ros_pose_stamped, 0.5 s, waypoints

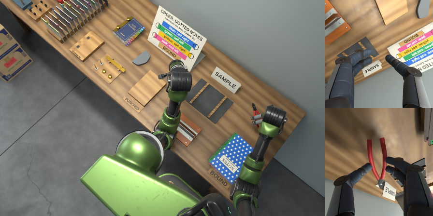R 639 -12 70, 1 27 -96, -87 47 13, 29, tips 0 -24 144, 12 23 146, -12 22 146. L 490 390 228, 26 9 -96, 55 80 23, 29, tips 0 24 145, 12 -23 146, -12 -23 147. Base. Camera 22 69 1336, 26 23 -94, 66 -75 -1
right_pose: {position: {x: 0.6386, y: -0.0124, z: 0.0701}, orientation: {x: -0.502, y: 0.854, z: 0.117, w: 0.072}}
right_gripper: {position: 0.0294}
right_thumb: {thumb_x: 0.0000, thumb_y: -0.0241, thumb_z: 0.1435}
right_index: {index_x: 0.0115, index_y: 0.0229, index_z: 0.1457}
right_middle: {middle_x: -0.0115, middle_y: 0.0218, middle_z: 0.1457}
left_pose: {position: {x: 0.4896, y: 0.3904, z: 0.2277}, orientation: {x: 0.303, y: 0.943, z: 0.084, w: 0.109}}
left_gripper: {position: 0.0295}
left_thumb: {thumb_x: 0.0000, thumb_y: 0.0237, thumb_z: 0.1455}
left_index: {index_x: 0.0115, index_y: -0.0227, index_z: 0.1465}
left_middle: {middle_x: -0.0115, middle_y: -0.0230, middle_z: 0.1468}
base: {forward: 0.0000, left: 0.0000, turn_left: 0.000}

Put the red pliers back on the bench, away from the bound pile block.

right_pose: {position: {x: 0.6505, y: -0.0073, z: 0.0797}, orientation: {x: -0.222, y: 0.923, z: 0.266, w: 0.166}}
right_gripper: {position: 0.0149}
right_thumb: {thumb_x: 0.0000, thumb_y: -0.0055, thumb_z: 0.1371}
right_index: {index_x: 0.0115, index_y: 0.0069, index_z: 0.1397}
right_middle: {middle_x: -0.0115, middle_y: 0.0024, middle_z: 0.1388}
left_pose: {position: {x: 0.4894, y: 0.3906, z: 0.2277}, orientation: {x: 0.303, y: 0.943, z: 0.084, w: 0.109}}
left_gripper: {position: 0.0296}
left_thumb: {thumb_x: 0.0000, thumb_y: 0.0240, thumb_z: 0.1455}
left_index: {index_x: 0.0115, index_y: -0.0227, index_z: 0.1463}
left_middle: {middle_x: -0.0115, middle_y: -0.0235, middle_z: 0.1464}
base: {forward: 0.0000, left: 0.0001, turn_left: 0.000}
